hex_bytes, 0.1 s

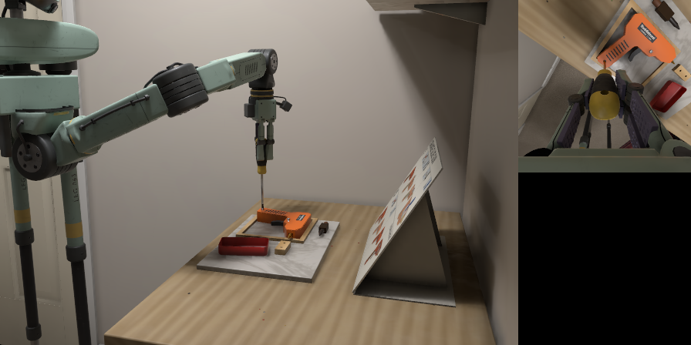R 8 241 1413, 0 100 0, 34 0 -94, 30. Camera 449, 0 21 98, 100 0 0

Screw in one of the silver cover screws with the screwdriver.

8098008007FC805ABAFFF
